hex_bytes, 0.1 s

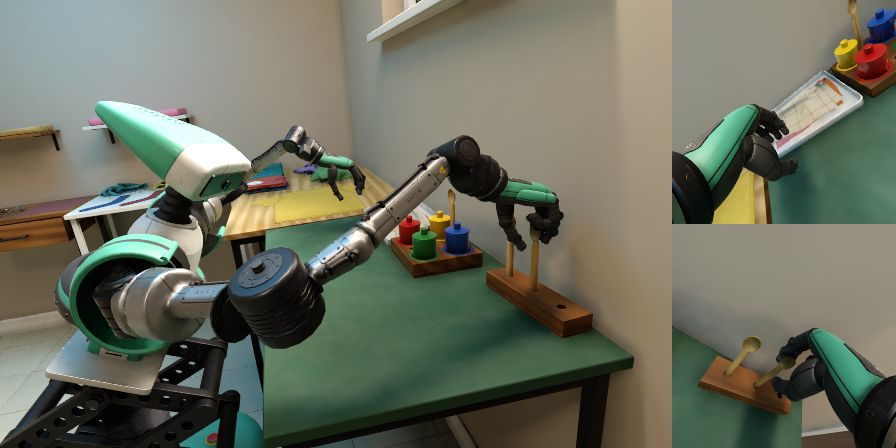R 307 277 641, 24 97 5, 96 -24 16, 23, tips 15 28 124, 24 66 125, 6 66 125, -10 40 66, -22 39 59. L 8 287 1138, 18 98 2, -98 18 -11, 41, tips 14 -19 124, 21 -75 125, 4 -75 126, -13 -75 122, -28 -77 109. Base. Camera 1189, -4 31 95, 99 11 0

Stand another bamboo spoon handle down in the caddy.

7FF7F8829800800800C1E800800800800800800800800800800800800800800800800800800800800800924800800800800800800800800800800800800800800800800800800
